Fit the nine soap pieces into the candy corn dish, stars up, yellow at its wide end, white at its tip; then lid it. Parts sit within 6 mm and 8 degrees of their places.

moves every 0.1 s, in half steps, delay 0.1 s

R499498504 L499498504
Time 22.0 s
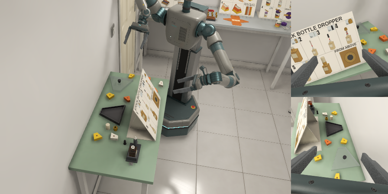C542 R489755675468566432410500543128e478654776 L565773583415548520529512595128e672784624

R499496504 L499494504
R501488504e497492496 L499486504e496490499
R500476502e497480495 L500474502e496476499
R500462502e497464495 L500460502e496462499
R499450504e500452498 L500448502e496452499
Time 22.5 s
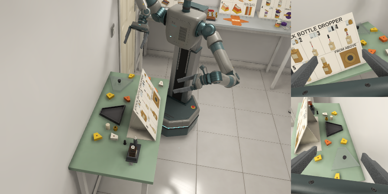C542 R489754675468566432410500543128e478653776 L565771583415548520529511595128e672782624

R499436504e505444503 L499436504e495444497
R499432504e507440505 L499432504e493440495
R501434504e504442501 L499434504e495440497
R501440504e500444498 L501438504e495442497
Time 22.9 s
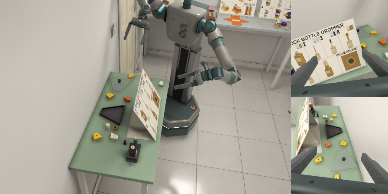C542 R489743675468566432410500543128e479642778 L565761583415548520529511595128e671771623

R500442502e499446496 L500442502e496444499
R498446502e497448495 L500444502e496446499
R498444502e497448496 L498444502e496446499
R499446504e497448495 L499444504e496446499
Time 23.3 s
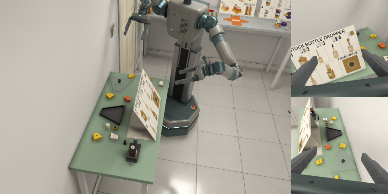C542 R489734675468566432410500543128e479633778 L565752583415548520529511595128e671762623

R499444504e497446496 L499442504e496446499
R499442504e499446496 L501440504e496444499
R501444504e497446495 L501444504e496446499
R501444504e497446495 L499444504e496446499
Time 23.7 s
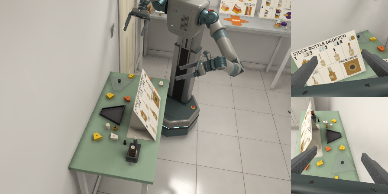C542 R489725675468566432410500543128e479624778 L565743583415548520529511595128e671753623

R501442504e499446496 L499442504e496444499
R498442502e497446496 L499442504e496444499
R498442502e497446496 L501440504e496444499
R499444504e497448495 L501442504e496446499
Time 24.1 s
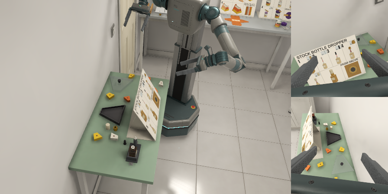C542 R489716675468566432410500543128e479615778 L565734583415548520529511595128e671744623

R499444504e497448495 L500442502e496446499
R501446504e497448495 L498444502e496446499
R501450504e494450491 L499448504e496448499
R501460504e489458484 L499458504e496454503
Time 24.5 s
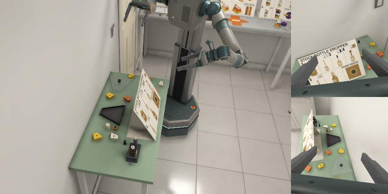C542 R489707675468566432410500543128e479606777 L565725583415548520529512595128e671736623

R499472504e489470486 L499472504e496468503
hold
hold
hold
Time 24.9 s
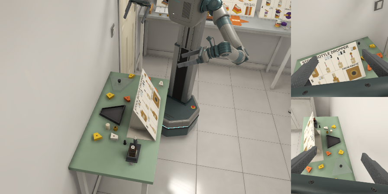C542 R489703675468566432410500543128e477602776 L565721583415548520529512595128e672732624

hold
hold
B499505498
B498515495
B497528491
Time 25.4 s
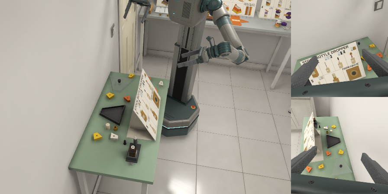C542 R489703675468566432410500543128e478602776 L565721583415548520529512595128e672732624

B495539488
B494548485
B493554483
B493559481
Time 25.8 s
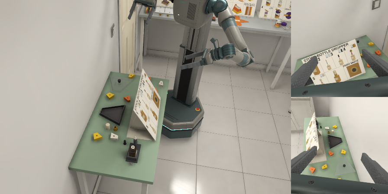C542 R499703672466566433411501546128e493602772 L572721577416548523532512594128e681732614

B493560480
B493559480
B493556482
B494551484
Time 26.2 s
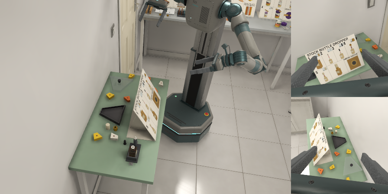C542 R519703663461566436414500552128e521602764 L585721564417548529538511592128e697732592

B495543486
B496534489
B497523493
B499511496
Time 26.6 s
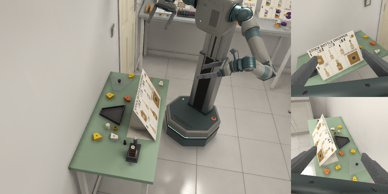C542 R531703657459566437416500555128e534603760 L594721556418548532542511590128e705732581

B501507497
B503515493
B506529486
B508542480
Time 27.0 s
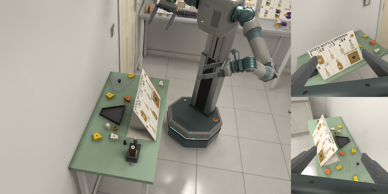C542 R531703658458566438418501557128e539602757 L591720555419549533544512589128e705732574

B510551476
B512555474
B512555474
B511550476
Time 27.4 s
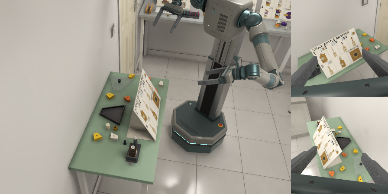C542 R540703647454566441421500561128e551602748 L594721541421548538549511586128e706732557

B509541479
B506530484
B503517491
B503507496
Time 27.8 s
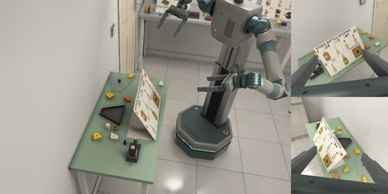C542 R544703638450566444426500567128e563603740 L591721529424548544555511583128e705732537

B509510494
B518521486
B528532478
B534539473
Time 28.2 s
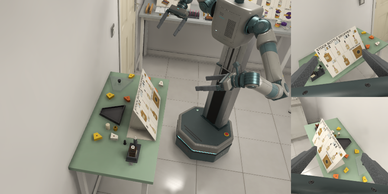C542 R543703639449566445427501568128e564602735 L588719528425549545557512582128e702732531

B537543472
B536541473
B531535476
B522525482
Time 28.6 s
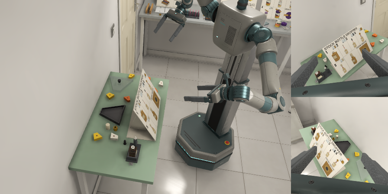C542 R537704621445567450433500574128e565602721 L572722508429548552563511577128e686732506

B511513490
B505505495
B510508493
B523516487
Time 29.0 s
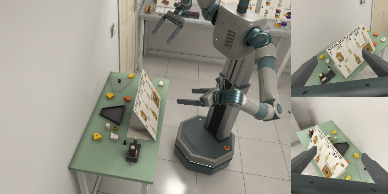C542 R534703620443566452436500577128e566602716 L564720505431548554566512574128e678732495

B535525480
B542531476
B546535473
B546534474
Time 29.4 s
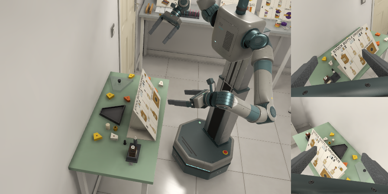C542 R523703610440566455441500580128e561603702 L547721494434548558570511570128e657732476

B541529476
B532523481
B520515487
B509507493
